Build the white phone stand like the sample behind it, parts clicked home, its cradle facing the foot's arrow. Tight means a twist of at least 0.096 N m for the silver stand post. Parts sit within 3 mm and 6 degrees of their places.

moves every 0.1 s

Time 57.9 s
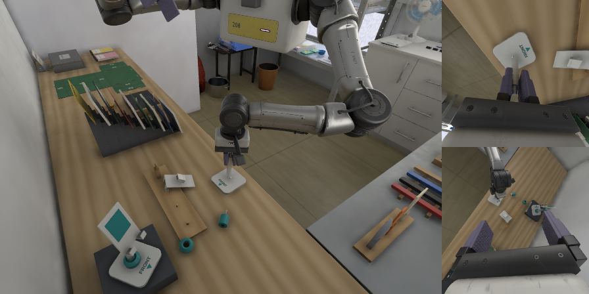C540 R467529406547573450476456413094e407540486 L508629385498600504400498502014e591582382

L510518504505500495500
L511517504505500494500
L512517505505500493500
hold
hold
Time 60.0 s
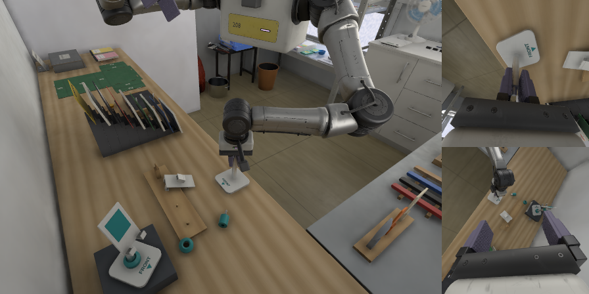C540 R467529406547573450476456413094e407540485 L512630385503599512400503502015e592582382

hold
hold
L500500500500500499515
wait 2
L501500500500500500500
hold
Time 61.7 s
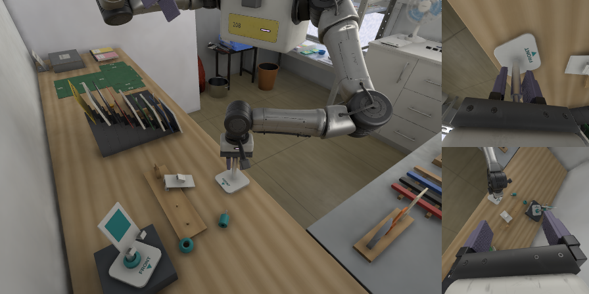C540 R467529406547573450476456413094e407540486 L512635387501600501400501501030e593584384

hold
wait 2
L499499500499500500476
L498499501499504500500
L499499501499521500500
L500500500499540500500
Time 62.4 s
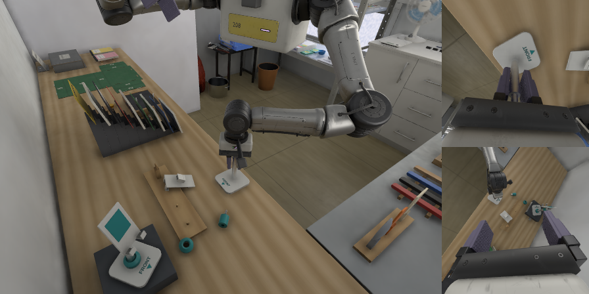C540 R467529406547573450476456413094e407540486 L512635387501600500401501514017e593583383

L500501500500549500500
L500501500500550500500
L500501500500550500500
L500501500500550500500
L500501500499550500500
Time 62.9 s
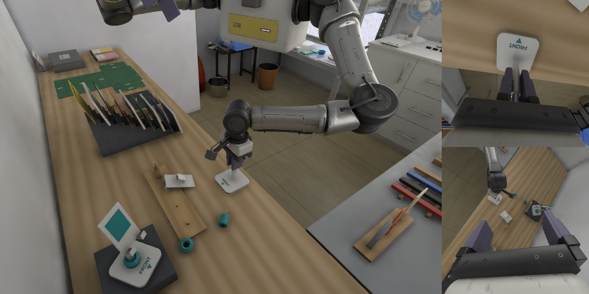C540 R467529406547573450476456413094e407540486 L512635387500600500453500588015e592577380

L500501500499550500500
L500502500499551500500
L500502500499551500500
L500502500499550500500
L500502500499550500500
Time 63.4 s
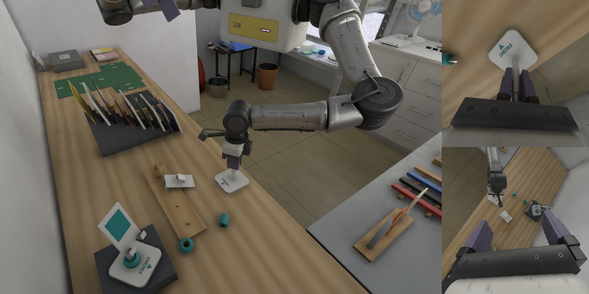C540 R467529406547573450476456413094e407540486 L512635387500600500535500594015e591572377

L500502500499550500500e496489495
L500502500499551500500
L500502501499551500500
L500502501499551500500
L500502501499551500500
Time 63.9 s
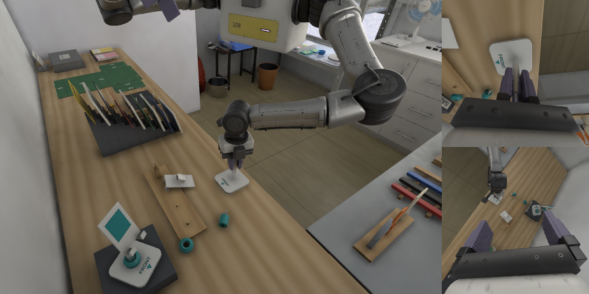C540 R467529406547573450476456413094e407540486 L512635387501600501599499517015e589566375

L500502501499550500500
L500502501499550501500
L500502501499551501500e496489496
L500502501499551501500
L500502501499550501500
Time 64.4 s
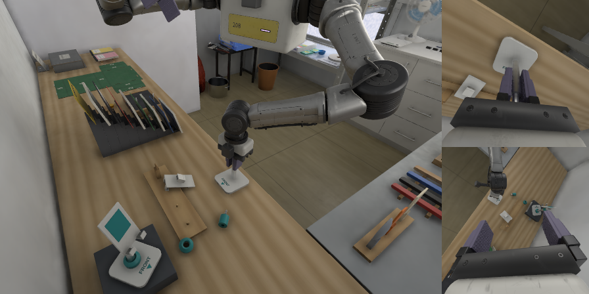C540 R467529406547573450476456413094e407540485 L512635387501600500571500430015e587561373

L501502501499550501500
L501502501499547501510
L500502500499530500500
hold
hold
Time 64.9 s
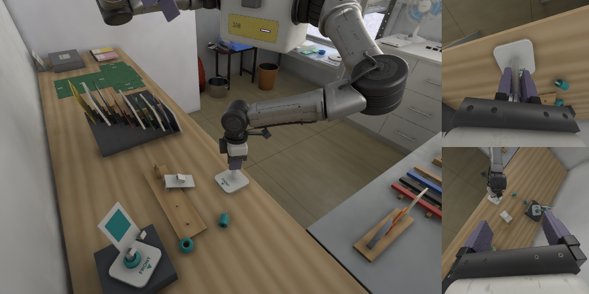C540 R467529406547573450476456413094e407540485 L512635387501600500515499401023e585558372

L500500501500500501500
hold
L500500500500496500500
L500500500500477500500
L500500500500457500500
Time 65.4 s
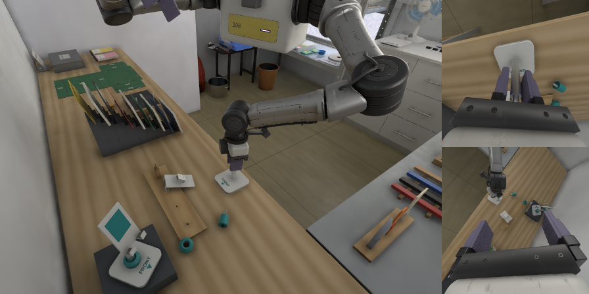C540 R467529406547573450476456413094e407540485 L512635387501600500529499404025e586559372

L500500500500447500500
L500500500500446501500
L500500499500446501500e504508503
L500500500500446500500
L500500500501445500500
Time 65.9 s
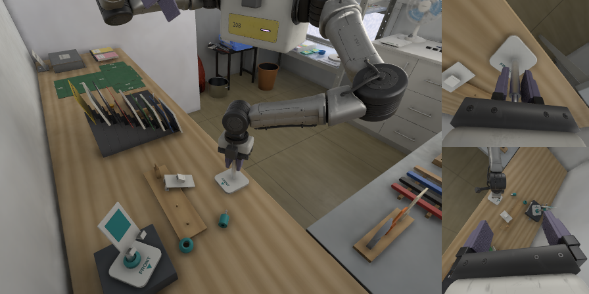C540 R467529406547573450476456413094e407540486 L512635387501600499596499473025e588564374

L500500500501446501500
L500500500500446501500
L500500500500445500500
L500500500500445500500e502508503
L500500500500446500500
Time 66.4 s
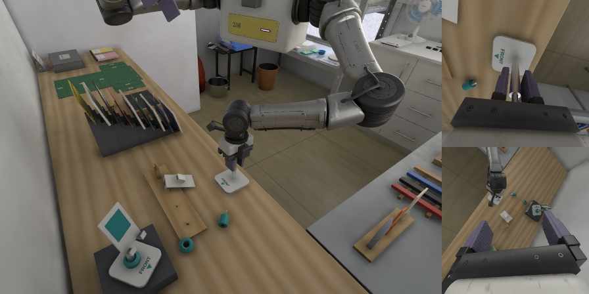C540 R467529406547573450476456413094e407540486 L512635387501600499573500568025e590569376

L500500500500446501500
L500500500500446501500
L500500500501446500500
L500500500501445500500
L500500500500446500500
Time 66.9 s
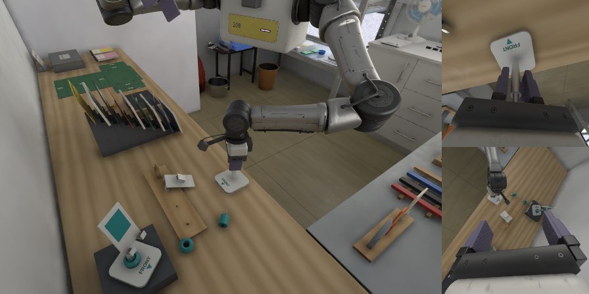C540 R467529406547573450476456413094e407540485 L512635387500600500480500598025e592576379

L500500500500446500500
L500500500500446500500e502509505
L500500500500445501500
L500500500500446501500
L500501500500446500500
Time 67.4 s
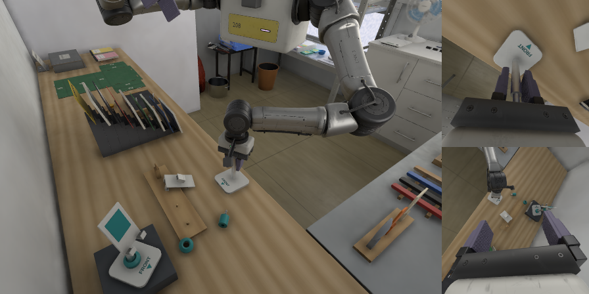C540 R467529406547573450476456413094e407540485 L512635387500600499406500534025e593582382

L500500500501446500500
L500500500501445500500
L500500500500446500500
L500500500500446500500
L500500500500446500500e500512509
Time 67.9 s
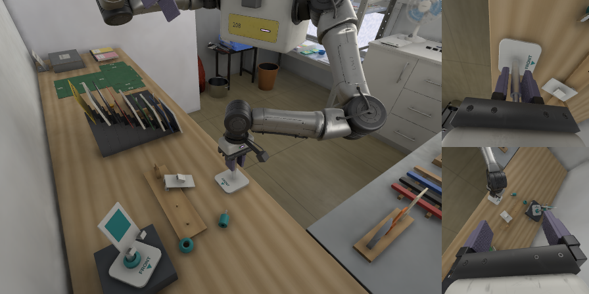C540 R467529406547573450476456413094e407540485 L512635387500600500422500437025e593590388

L500500500500450500500
L500500500500469500500
L500501501500489500500
L500500500
hold
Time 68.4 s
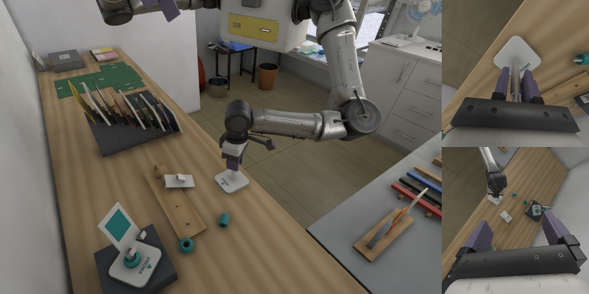C540 R467529406547573450476456413094e407540486 L512635387501600499460500408025e593593390

L500500500500500500481
hold
hold
hold
hold
hold
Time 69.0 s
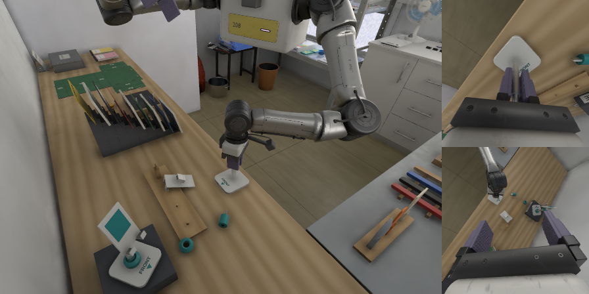C540 R467529406547573450476456413094e407540486 L512635387501600500461500408015e593593390

L500500500500504500500
L500500500500523500500
L500500500499543500500
L500500500499551500500
L500501500499553500500
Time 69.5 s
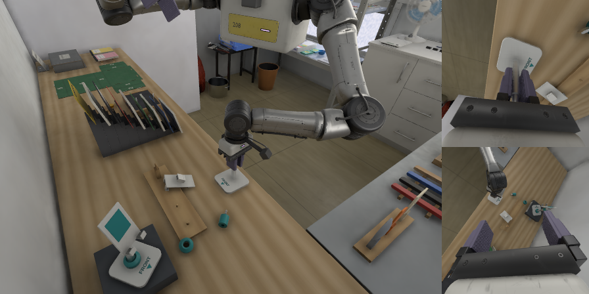C540 R467529406547573450476456413094e407540486 L512635387500600500420500441015e593589387

L501501500499554500500
L501501500499554500500
L501501501499553500500
L501502501499553500500
L501502500499554499500
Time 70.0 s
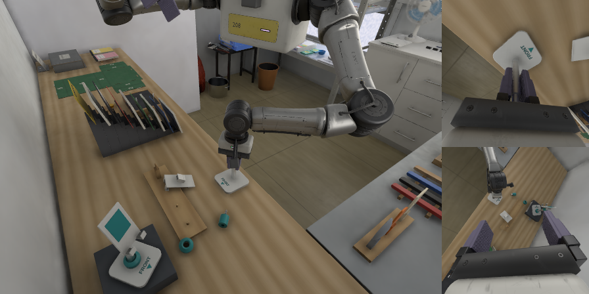C540 R467529406547573450476456413094e407540486 L512635387500600500407500537015e593582383

L501502500499554499500
L501502500499553500500
L501502500499554500500e498487493
L501502500499554500500
L502502500499553500500
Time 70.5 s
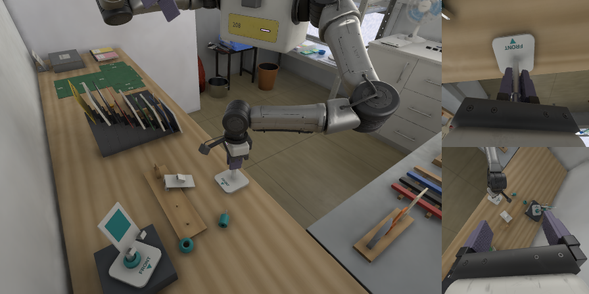C540 R467529406547573450476456413094e407540486 L512635387501600500482500598015e591575379

L502502500499553500500
L502502500499554500500
L501502500499554500500
L501502500499553500500
L501502500500553500500
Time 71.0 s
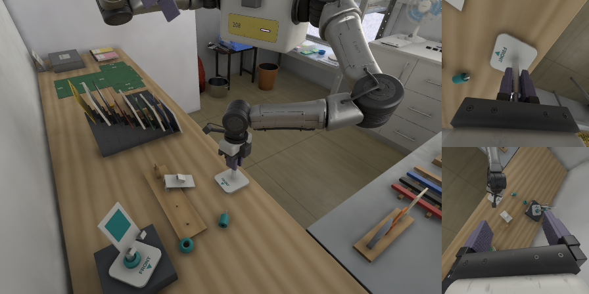C540 R467529406547573450476456413094e407540486 L512635387500600500574500568015e590570376

L501502499499553500500
L501502500499554500500e496487495
L501502500499554500500
L501502500499554500500
L501502500499554500500
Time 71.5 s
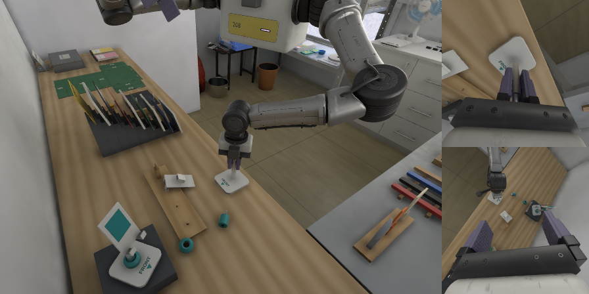C540 R467529406547573450476456413094e407540486 L512635387501600500597499474015e588563374

L501502500499554500500
L500502500499554500500
L500502500499553500500
L500502501499550500510
L500502501499531500500
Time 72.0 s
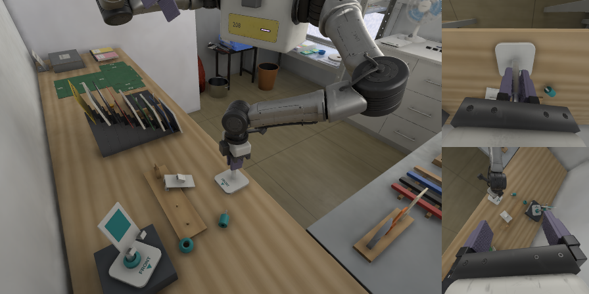C540 R467529406547573450476456413094e407540486 L512635387501600500532500405015e586559372

hold
L500502501500502501500
hold
hold
L500499500499496500500
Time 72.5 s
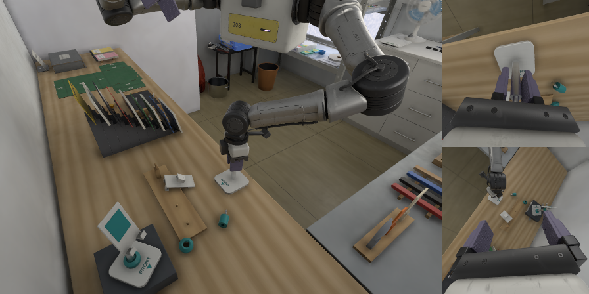C540 R467529406547573450476456413094e407540486 L512636387500600500522500402025e586558372

L500499500500477500500
L500500500500457500500
L500500500500447500500
L499500500500445500500e503507502
L500500500501446500500
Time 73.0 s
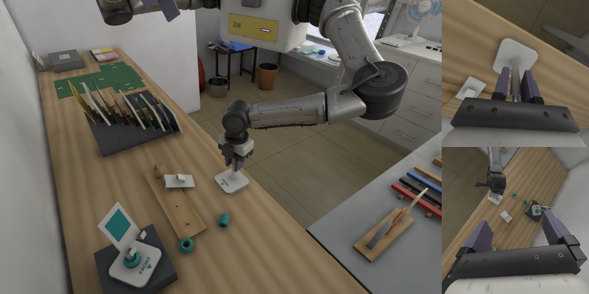C540 R467529406547573450476456413094e407540486 L512636387501600499582499443025e587562373

L500500500500446501500
L500500500500446501500
L500500500500446500500
L500500500501446500500
L500500500501445501500
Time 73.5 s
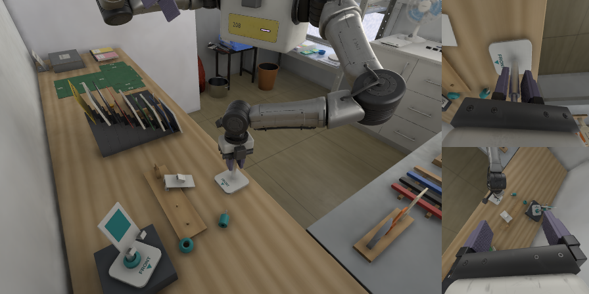C540 R467529406547573450476456413094e407540486 L512636387501600500592500540025e589568375

L500500500500445501500
L500500500500446500500e501508503
L499500500500446500500
L499500500500446500500
L500500501501446500500
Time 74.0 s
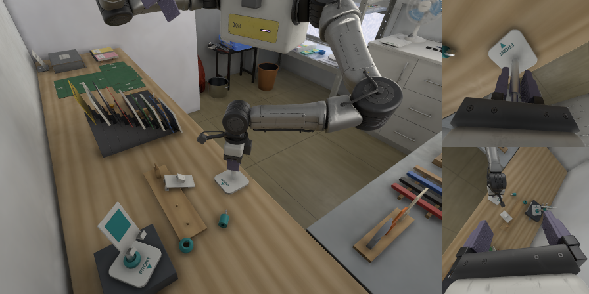C540 R467529406547573450476456413094e407540485 L512636387501600499513501599025e591573378

L500500500500446501500
L500500499500446501500
L500500500500446500500
L500500500500445500500
L500500500500445500500e501509506
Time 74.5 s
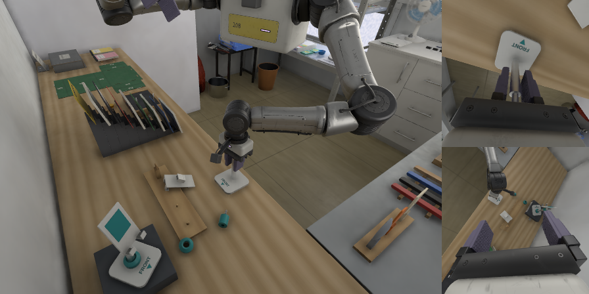C540 R467529406547573450476456413094e407540485 L512635387500600499423501563025e592580381

L500500500501446500500
L500500500500446501500
L500501501500446501500
L500500500500446500500
L500500499501446500500
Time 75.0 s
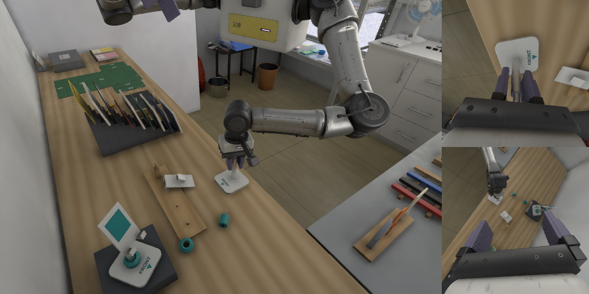C540 R467529406547573450476456413094e407540486 L512635387500600499406500467025e593587386

L499500499500446500500
L500500501500446500500
L500500501500450501500e500512509
L500500500500468501500
hold
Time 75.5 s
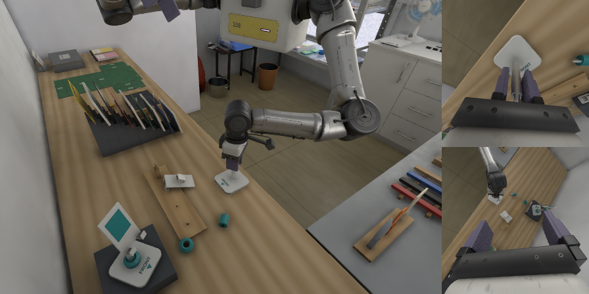C540 R467529406547573450476456413094e407540486 L512635387500600499466499406025e593593391

hold
hold
L500500500500500500481
hold
hold
hold
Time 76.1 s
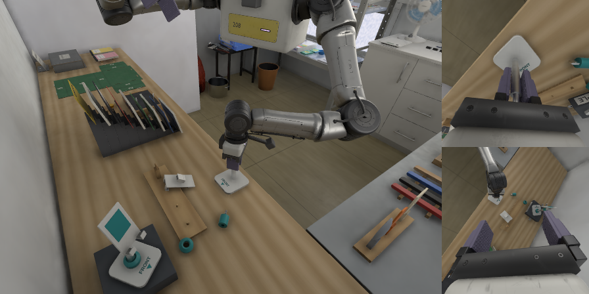C540 R467529406547573450476456413094e407540486 L512635387500600499467499406016e593593391

hold
hold
L500501501500513500500
L500501501500534499500
L500501500499549499500
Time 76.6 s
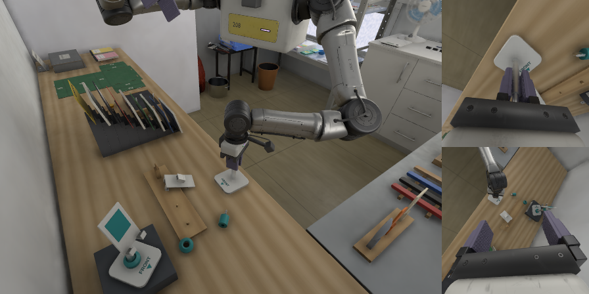C540 R467529406547573450476456413094e407540486 L511635387500600500446500416015e593592389

L501501501499553500500
L501501501499554500500
L500501501499554500500
L500502500499554499500
L500502500499555500500
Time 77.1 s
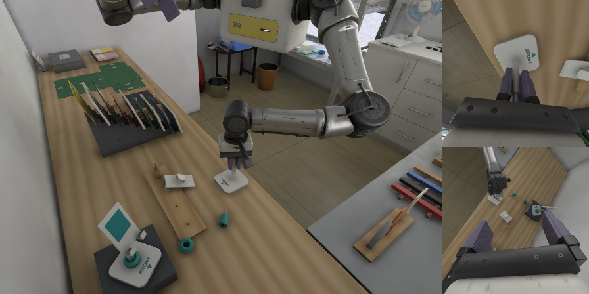C540 R467529406547573450476456413094e407540486 L511635387501600500400501501015e592584384

L501502501499555500500
L501502501498554500500
L500502501499554500500
L500502501499555500500e498486492
L500502501499555501500
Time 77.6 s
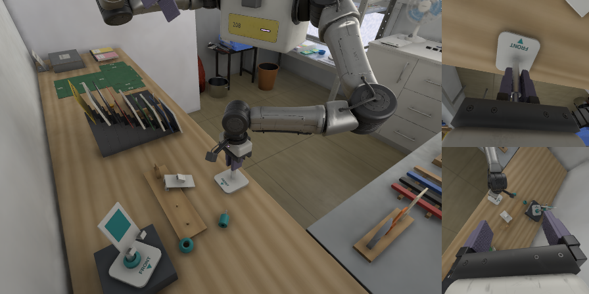C540 R467529406547573450476456413094e407540486 L511635387501600500449500586015e591577380

L500502501499555501500
L500502501499554500500
L500502501499554500500
L500502501499554501500
L501502501500555501500
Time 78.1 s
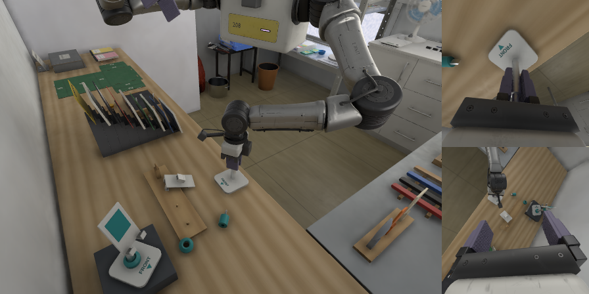C540 R467529406547573450476456413094e407540486 L511635387501600500547500588015e590571377

L500502501500554500500
L500502501499554500500
L500502501500554501500
L500502500500554500500e496487495
L500502501499555500500
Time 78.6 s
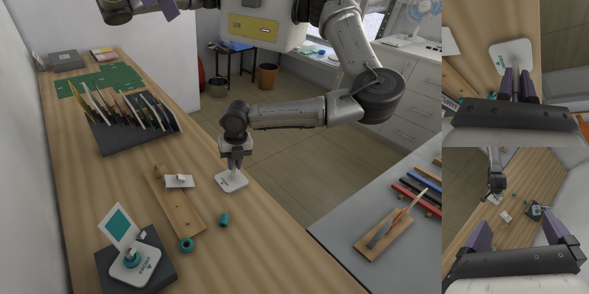C540 R467529406547573450476456413094e407540486 L511635387501600500600499506015e588565374

L501502500499554500500
L500502500500554500500
L501502500499554500500
L501502501499555500500
L500502500499555500500
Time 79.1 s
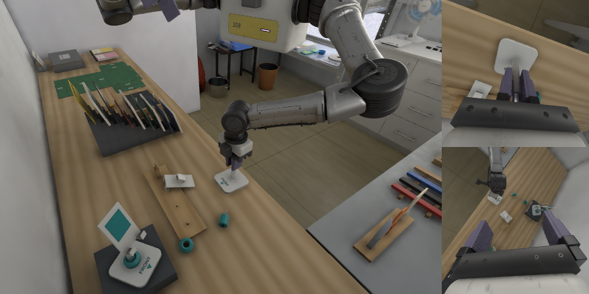C540 R467529406547573450476456413094e407540486 L511636387500600500558499418015e586560372

L500502500499543500510
L501502500499520500500
hold
hold
hold
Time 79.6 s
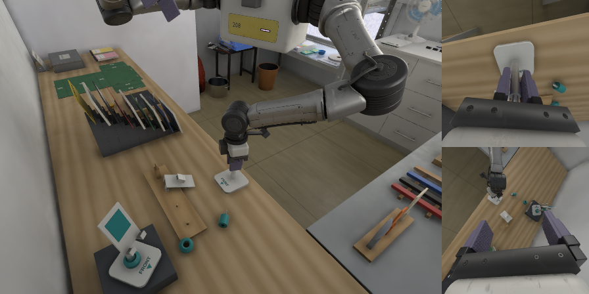C540 R467529406547573450476456413094e407540486 L512636387501600500522499403025e585558372

hold
L498499500500488500500
L499499500500467500500
L500500501500451501500
L500501501500446501500e504507502
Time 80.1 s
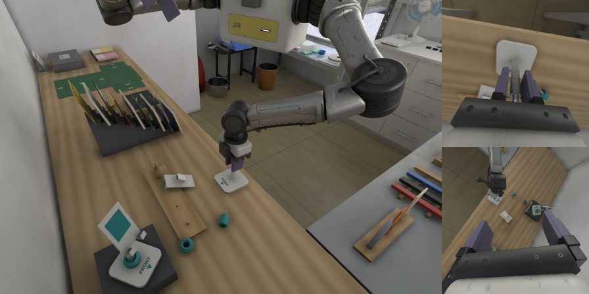C540 R467529406547573450476456413094e407540486 L512636387500600499561499421025e586561373

L500500500501446500500
L500500499501446500500
L500500499500446500500
L500500500500446500500
L500500500500445501500
